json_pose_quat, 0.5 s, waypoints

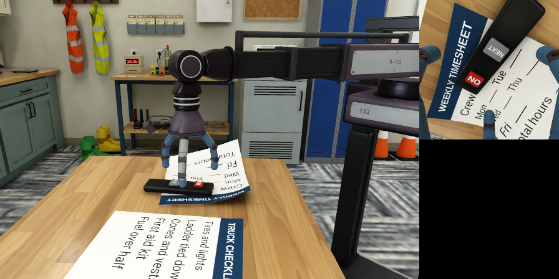R 711 -254 956, 2 2 -100, -75 -67 -3, 127, tips 0 -72 147, 61 36 147, -61 36 147. Camera 1148 289 1260, -65 -69 -31, -73 68 1
{"arm": {"position": [0.711, -0.254, 0.956], "rotation": [0.016, -0.912, 0.409, -0.006], "gripper": 0.127, "thumb": [0.000, -0.072, 0.147], "index": [0.061, 0.036, 0.147], "middle": [-0.061, 0.036, 0.147]}}

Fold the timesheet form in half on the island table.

{"arm": {"position": [0.722, -0.273, 0.956], "rotation": [-0.002, -0.898, 0.441, -0.003], "gripper": 0.095, "thumb": [0.000, -0.061, 0.147], "index": [0.046, 0.026, 0.147], "middle": [-0.046, 0.026, 0.147]}}
